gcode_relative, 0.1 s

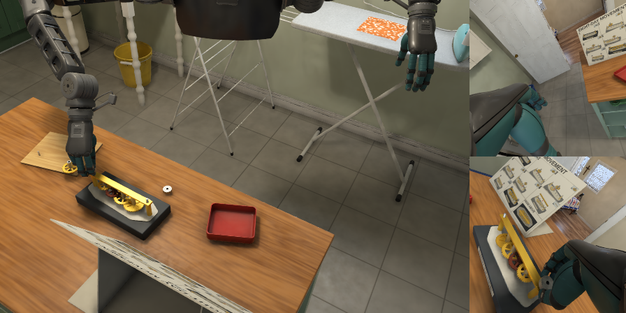R 503 -356 108, 0 0 -100, 100 5 0, 18, tips 15 31 123, 24 64 125, 6 64 125, -11 43 56. L 381 467 377, 0 0 -100, -100 0 0, 96, tips 15 12 123, 21 -106 124, 4 -106 125, -13 -107 122. Base. Camera 1291 44 906, -73 0 -68, -3 100 3

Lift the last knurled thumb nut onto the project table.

T1 G91 G1 X-0.2 Y-0.3 Z0.2 A0.0 B0.0 C0.0 S3.1
